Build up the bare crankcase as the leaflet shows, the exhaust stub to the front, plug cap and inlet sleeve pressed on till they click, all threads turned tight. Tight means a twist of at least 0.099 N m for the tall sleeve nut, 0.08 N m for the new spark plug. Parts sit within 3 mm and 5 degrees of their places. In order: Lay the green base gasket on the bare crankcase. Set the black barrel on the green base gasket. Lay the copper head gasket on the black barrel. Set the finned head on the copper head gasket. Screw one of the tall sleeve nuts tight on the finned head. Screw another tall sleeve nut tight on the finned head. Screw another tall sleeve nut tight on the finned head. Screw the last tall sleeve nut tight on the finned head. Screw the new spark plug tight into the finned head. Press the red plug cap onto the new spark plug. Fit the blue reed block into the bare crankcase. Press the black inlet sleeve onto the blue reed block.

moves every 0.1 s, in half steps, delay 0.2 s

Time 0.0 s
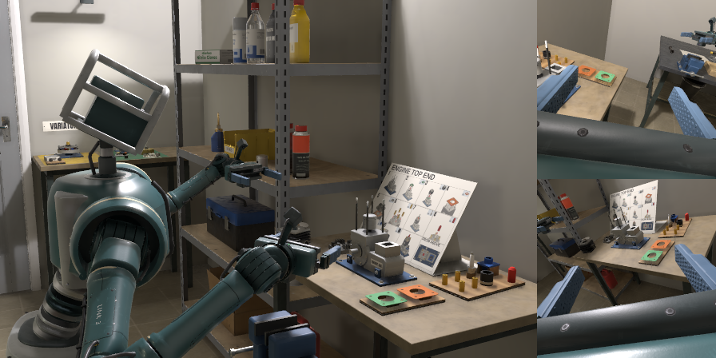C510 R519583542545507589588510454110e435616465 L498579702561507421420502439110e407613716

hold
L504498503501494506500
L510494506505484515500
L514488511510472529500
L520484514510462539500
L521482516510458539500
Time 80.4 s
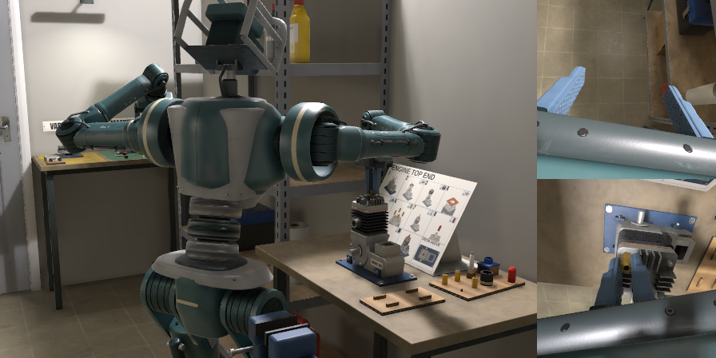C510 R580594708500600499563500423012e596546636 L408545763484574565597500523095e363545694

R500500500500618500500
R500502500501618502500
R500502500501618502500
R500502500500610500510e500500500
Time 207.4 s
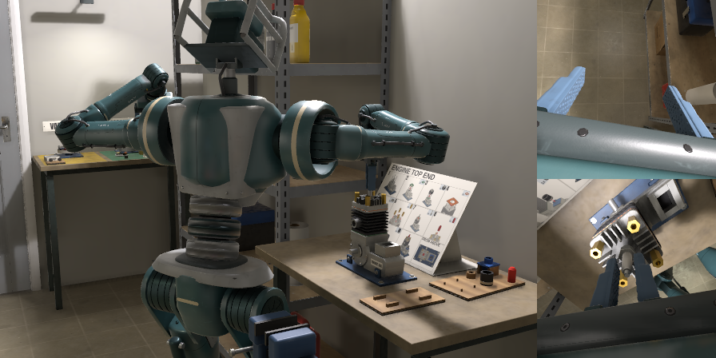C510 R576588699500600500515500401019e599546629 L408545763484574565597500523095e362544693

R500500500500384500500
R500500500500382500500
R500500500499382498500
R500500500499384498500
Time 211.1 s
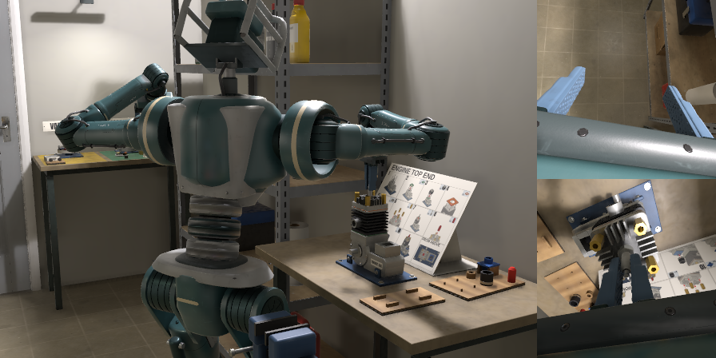C510 R576589699500600500480500598011e600544629 L408545763484574565597500523095e362544693

R500500500503616501500 Le502504504
R501500502503616501500e502496499
R501500502500616500500
R501500502502616499500
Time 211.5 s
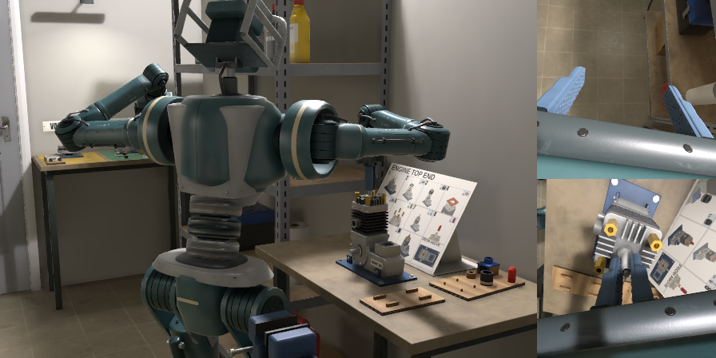C510 R576589699500600500562500578011e600544628 L408545763484574566597500523095e362544693

R501500502502618499500
R501500502502618499500
R501500502502618499500
R501500502502616499500
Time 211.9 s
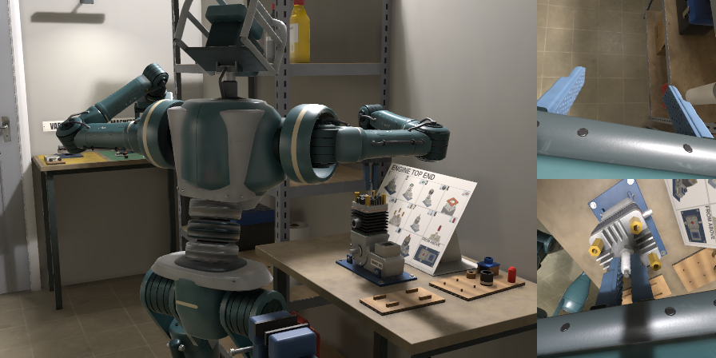C510 R576589699500600499600500504011e600544629 L408545763484574565597500523095e363546694

R501500502502616499500
R501500502502618499500
R501500502502618499500
R501500502502616499500
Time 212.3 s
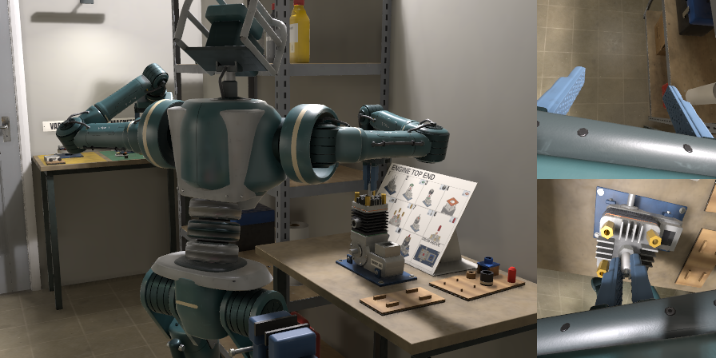C510 R576589699500600499568500427011e600545629 L408545763484574565597500523095e363546694

R501500502502616499500
R501500502502618499500
R501500502502618499500
R501500502502608499510
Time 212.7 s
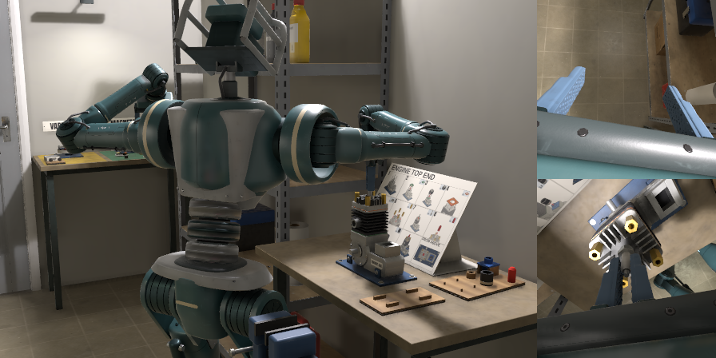C510 R576589699500600500489500401011e599546629 L408545763484574565597500523095e363546694

R501500502502566499508
R500500500500514500500
R499500498500454500500
R500500500500408500500
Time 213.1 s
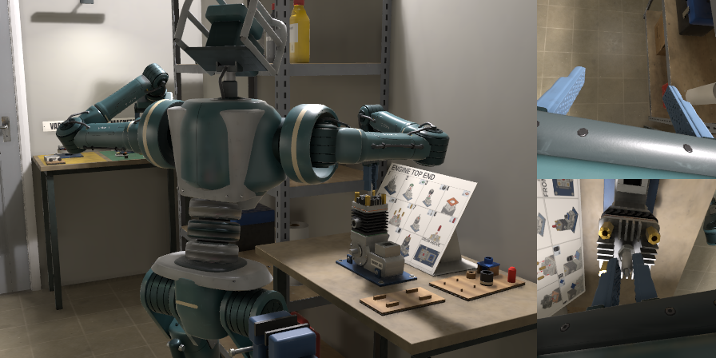C510 R576589699500600500427500432019e599547629 L408545763484574565597500523095e363546694

R502500499500388500500
R500500500499384498500
R500500500499384498500
R500500500500384500500
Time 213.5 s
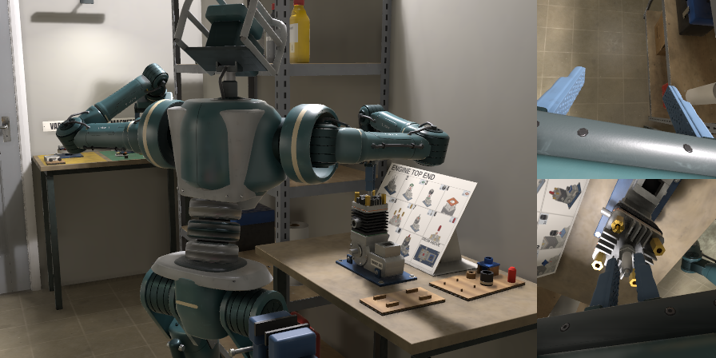C510 R576589699500600500472500404019e599546629 L408545763484574565597500523095e363546694

R500500500500384500500
R500500500500384500500e500492500
R500500500499384498500
R500502500499384498500
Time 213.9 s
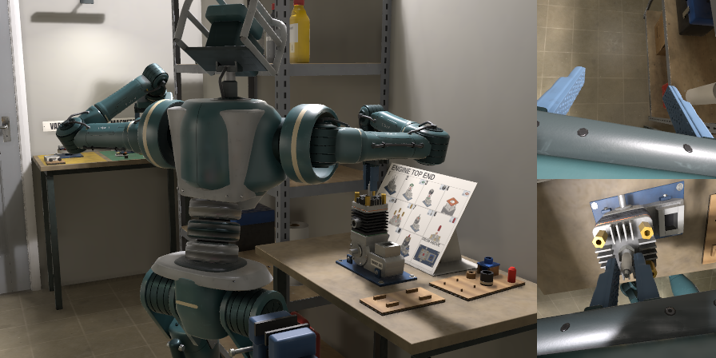C510 R576589699500600500555500416019e600546629 L408545763484574565597500523095e363546694

R500502500500384500500
R500500500498382501500
R500500500499384498500
R500500500500384500500
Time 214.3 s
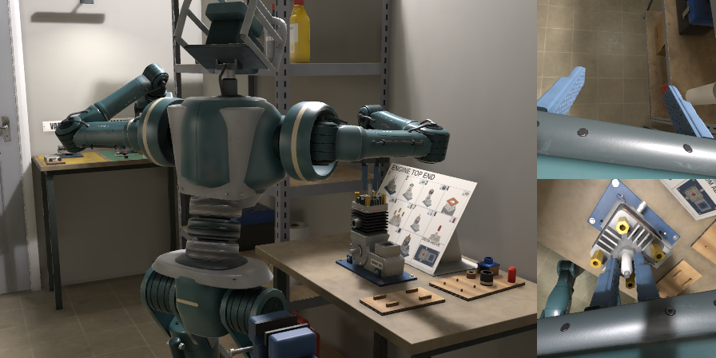C510 R576589699500600500599500487019e600545628 L408545763484574565597500523095e362545694

R500500500500384500500
R500500500500384500500
R500500500499384498500
R500500500497384499500
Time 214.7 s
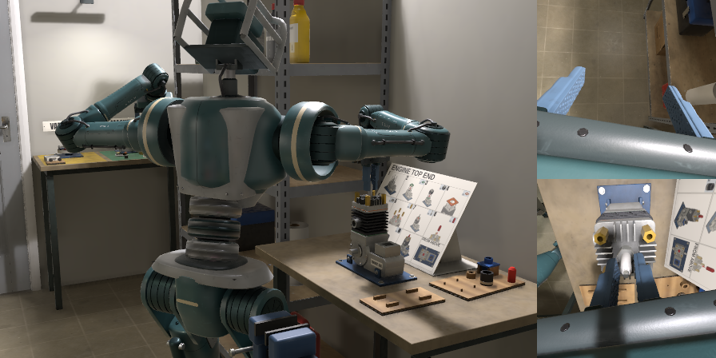C510 R576589699500600500575500566019e600544628 L408545763484574565597500523095e362545694

R500500500497382499500
R500500500500384500500
R500500500500384500500
R500500500500384500500
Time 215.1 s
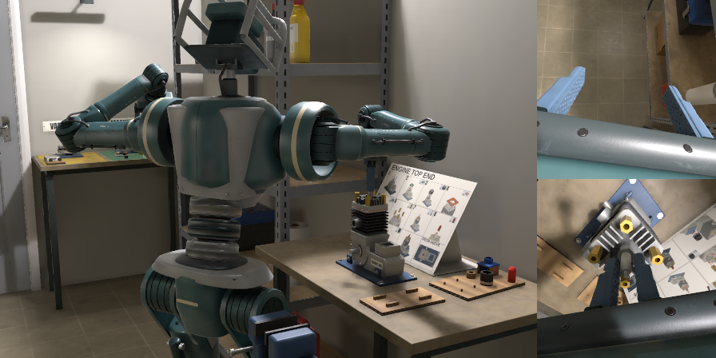C510 R576589699500600500498500600019e600544629 L408545763484574565597500523095e362545694

R498500501498382501500
R500500500497382499500
R500500500499384498500
R500498500500392500489
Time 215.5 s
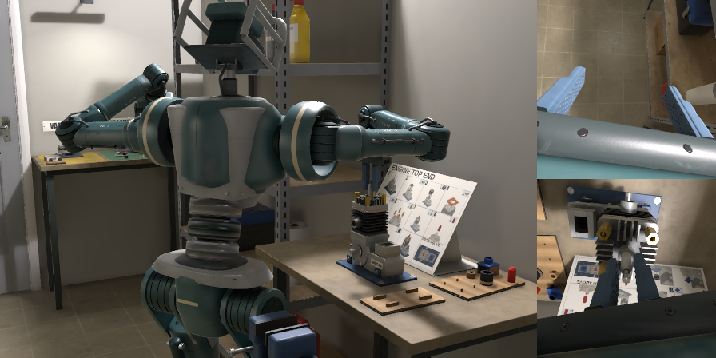C510 R576589699500600500417500555019e600543629 L408545763484574565597500523095e362545694

R500498500500432500500
R500500500500474500500
hold
hold
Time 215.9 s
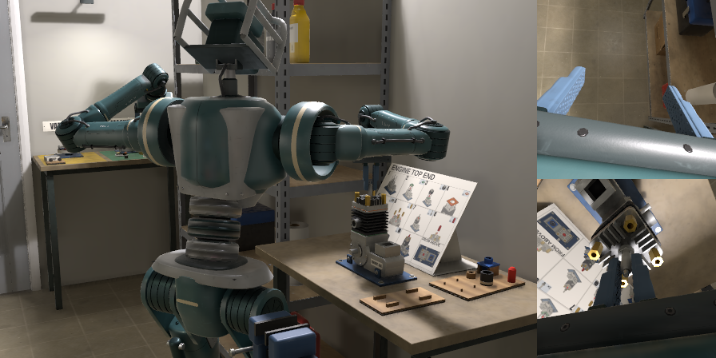C510 R576589699500600500400500498012e600543628 L408545763484574565597500523095e362545694

R500500500500502500496
hold
hold
R500502500500548500500e500496500
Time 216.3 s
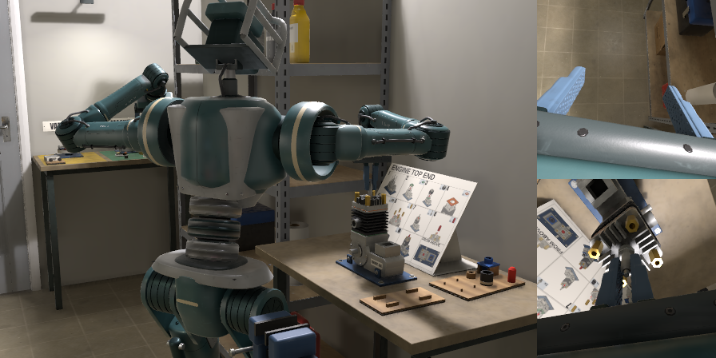C510 R576589699500600500400500496011e600543628 L408545763484574565597500523095e362545694

R500502500500596500500
R500502500500616500500
R500502500500616500500
R500502500502616499500
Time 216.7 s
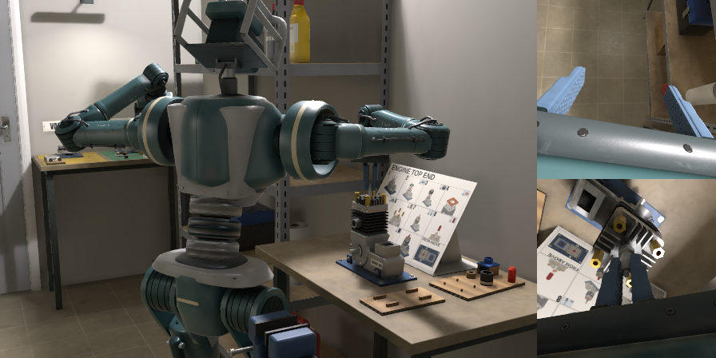C510 R576589699500600500408500540011e600543628 L408545763484574565597500523095e362544693

R500502500502618499500
R500502500503616501500
R500502500503616501500e500500500
R500502500501616502500 Le502504504
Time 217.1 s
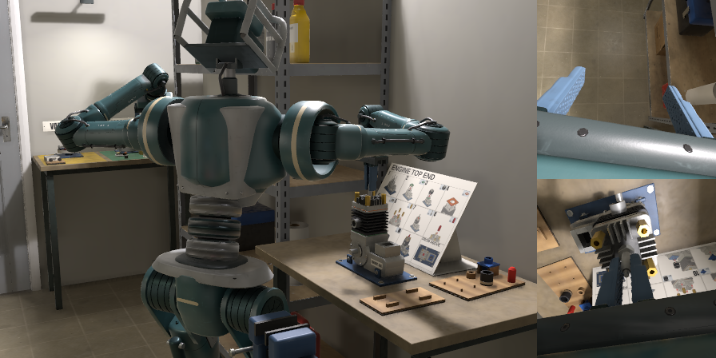C510 R576589699500600500470500596011e600544629 L408545763484574565597500523095e362544693

R500502500500618500500e500500500
R498502501502618499500
R501502502503616501500
R501502502503616501500
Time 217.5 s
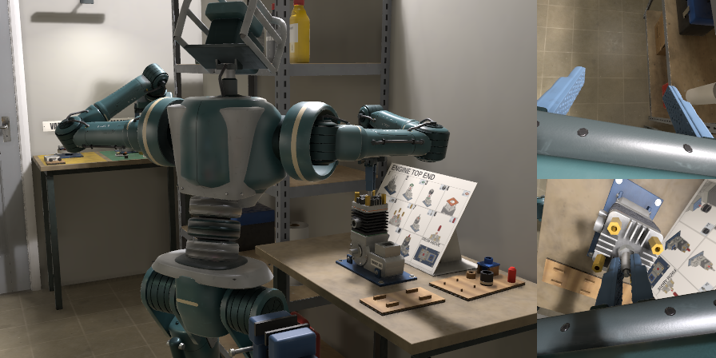C510 R576589699500600499553500585011e600544629 L408545763484574565597500523095e362545693

R501502502502616499500
R501502502502618499500
R501502502503618501500
R501502502502616499500e501500497
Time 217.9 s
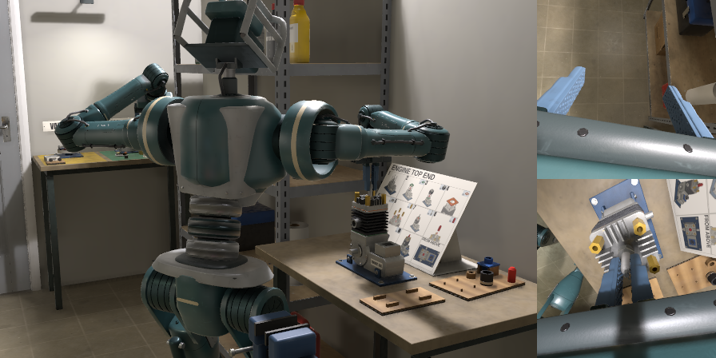C510 R576589699500600500600500504011e599545629 L408545763484574565597500523095e362544693

R501502502502616499500
R501502502502618499500
R501502502502618499500
R501502502502618499500
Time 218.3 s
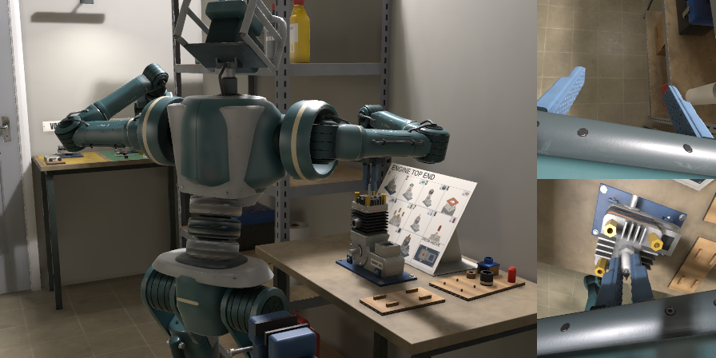C510 R576589699500600500576500435011e599545629 L408545763484574565597500523095e362544693

R501502502502616499500
R501502502502616499500
R501502502502616499500e502496499
R501502502503618501500
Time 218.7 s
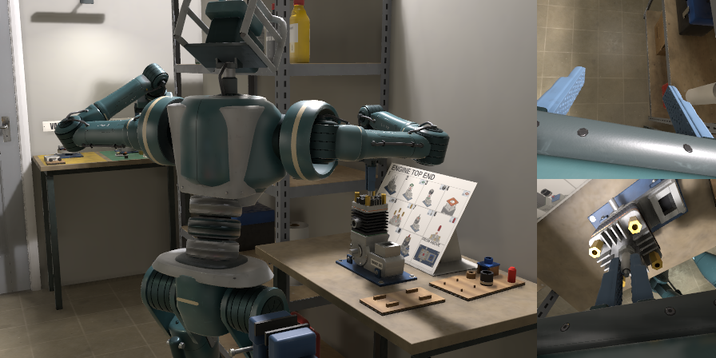C510 R576589699500600500489500401011e599547629 L408545763484574565597500523095e362544693

R501502502503610501510
R501502502500568500508
R500500500500514500500
R500498500500454500500
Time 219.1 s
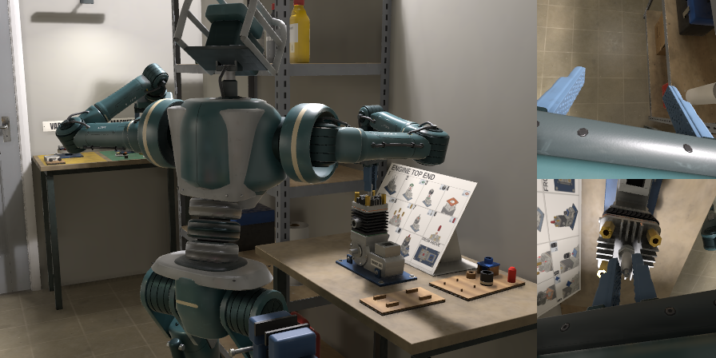C510 R576589699500600500428500431020e599546629 L408545763484574565597500523095e363545694

R502498499500408500500
R502500499500386500500
R500500500500384500500
R498500501500384500500
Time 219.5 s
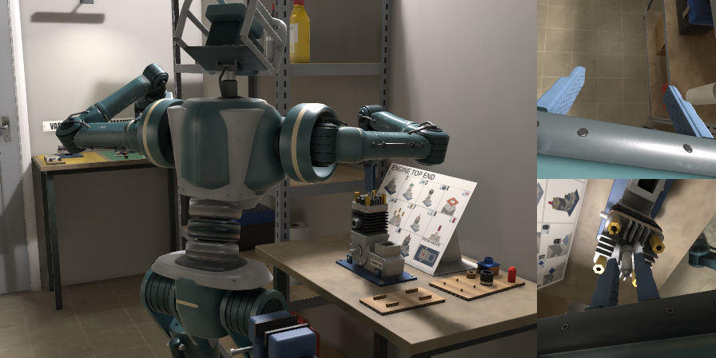C510 R576589699500600500462500408019e599546629 L408545763484574565597500523095e363545694

R500500500500384500500
R500500500499382498500
R500500500499384498500
R500500500500384500500
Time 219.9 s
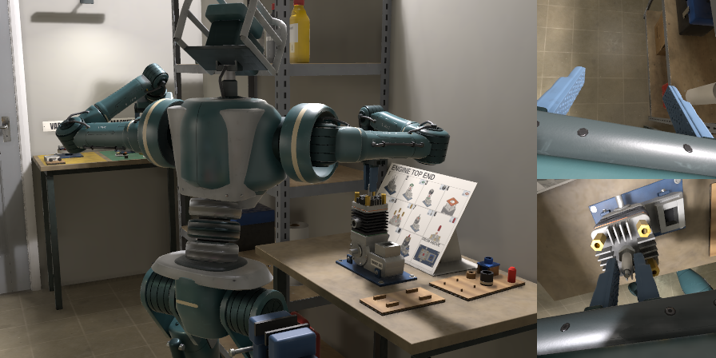C510 R576589699500600500545500411019e600546629 L408545763484574565597500523095e363545694

R500500500500384500500
R500500500499382498500
R500500500499382498500
R500500500498384501500
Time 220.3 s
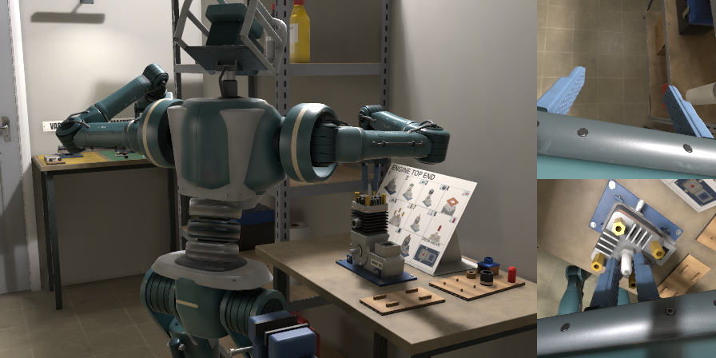C510 R576589699500600500597500476019e600545628 L408545763484574565597500523095e363545694

R500500500498384501500
R500500500500384500500
R500500500500384500500e501492497
R500500500499384498500
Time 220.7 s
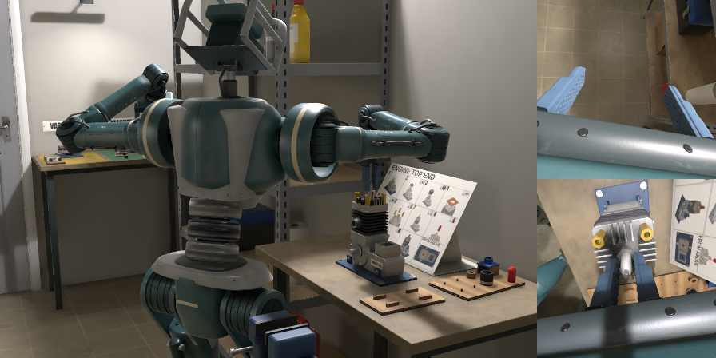C510 R576589699500600500581500558019e600545629 L408545763484574565597500523095e363545694

R500502500499382498500
R500502500500384500500
R500500500498384501500
R500498500498384501500
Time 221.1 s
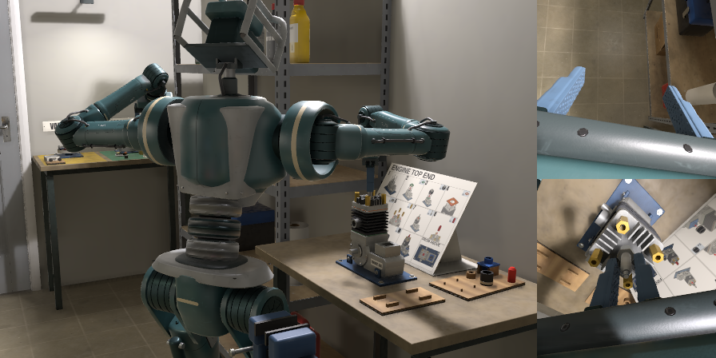C510 R576589699500600500509500600019e600544628 L408545763484574565597500523095e362544693

R500500500500384500500
R500500500500384500500
R500500500499382498500
R500500500499384498500
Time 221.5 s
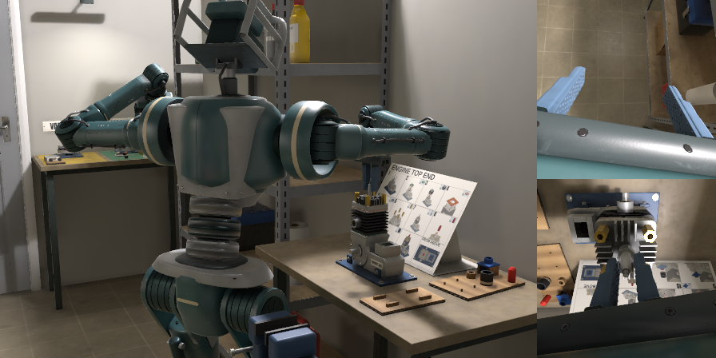C510 R576589699500600500431500572019e600543628 L408545763484574565597500523095e362544693

R500500500500392500489
R500500500500432500500
R500500500500474500500
hold
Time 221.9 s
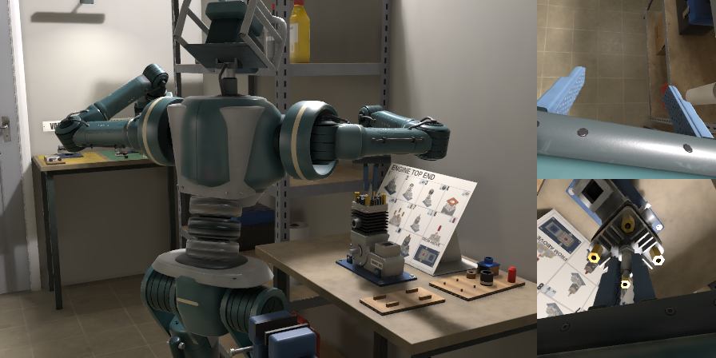C510 R576589699500600500400500501012e600543628 L408545763484574565597500523095e362544693

hold
R500500500500500500496
R500500500500500500504
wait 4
R500500500500548500500
R500500500500596500500
R500500500500616500500
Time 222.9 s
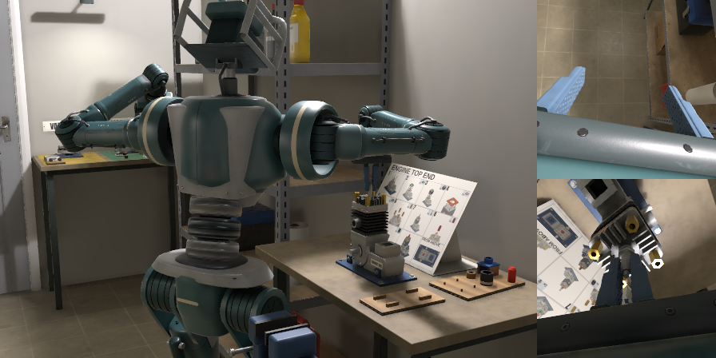C510 R576589699500600500400500499011e600543628 L408545763484574565597500523095e362544693

R500500500500616500500
R500500500500616500500e500498500
R500500500502616499500
R500500500502618499500
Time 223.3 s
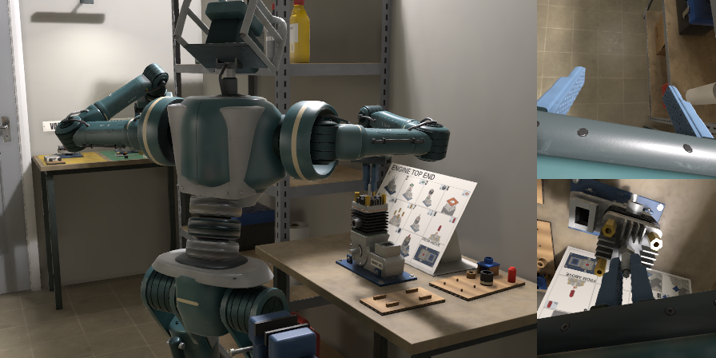C510 R576589699500600500433500574011e600543629 L408545763484574565597500523095e362544693

R500500500503618501500
R500500500503616501500
R498500501502616499500
R498500501500616500500e500498500
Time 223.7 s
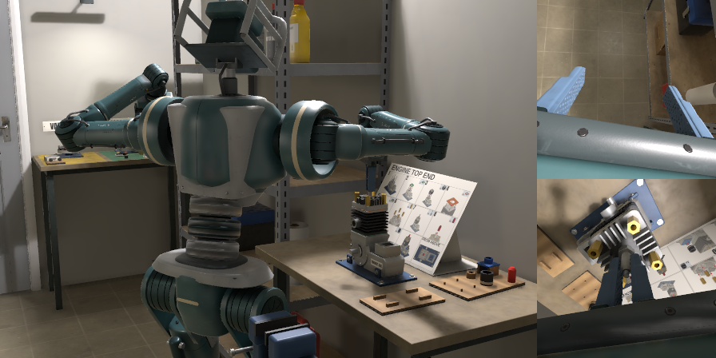C510 R576589699500600500502500600011e600544628 L408545763484574565597500523095e362544693

R499500503503618501500
R501500502503618501500
R501500502503616501500
R501500502502616499500
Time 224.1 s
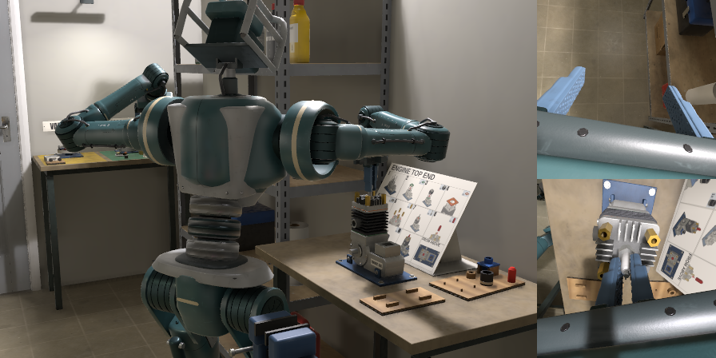C510 R576589699500600500584500555011e600544629 L408545763484574565597500523095e362544693

R501500502502618499500
R501500502502618499500
R501500502502616499500
R501500502502616499500e500500500
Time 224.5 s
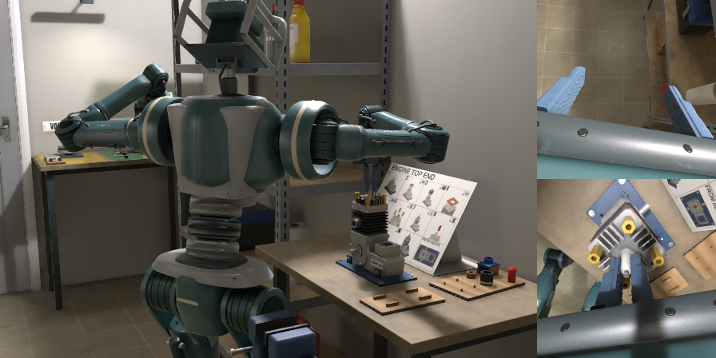C510 R576589699500600499596500472011e599545629 L408545763484574565597500523095e362544693

R501500502502616499500
R501500502502618499500
R501500502502618499500
R501500502502618499500
